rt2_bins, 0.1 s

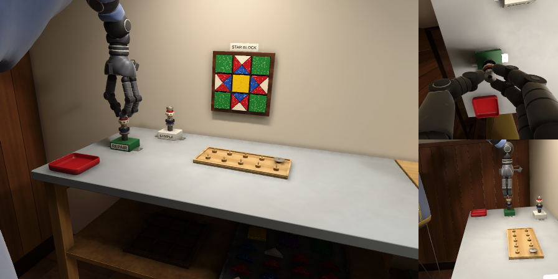R 621 337 127, -1 0 -100, 19 -98 0, 10, tips 0 -17 175, 15 16 177, -15 15 177. Camera 105 -457 331, 74 60 -31, 64 -77 3

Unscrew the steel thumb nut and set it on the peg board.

0 128 128 128 127 128 161 255 128 128 128 128 128 128 128 128 128
